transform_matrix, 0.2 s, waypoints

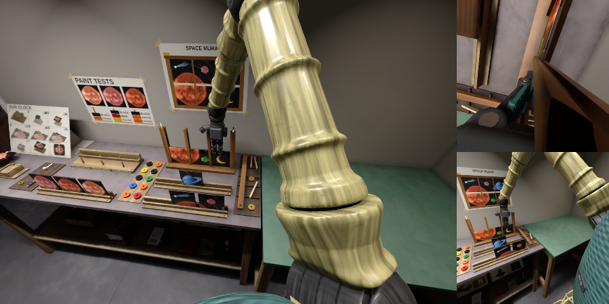R 739 -467 113, 2 2 -100, 70 -71 0, 7. Base. Head -38 37. Camera 119 -55 661, 63 -49 -60, -62 -79 0
matrix: 0.714 0.700 0.017 0.739 0.700 -0.714 0.018 -0.467 0.025 -0.001 -1.000 0.113; gripper: 0.007
base: 0.000 0.000 0.000
head: -0.663 0.646

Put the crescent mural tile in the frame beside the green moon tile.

matrix: 0.718 0.695 0.020 0.739 0.695 -0.719 0.014 -0.466 0.024 0.004 -1.000 0.114; gripper: 0.022
base: 0.001 0.000 0.000
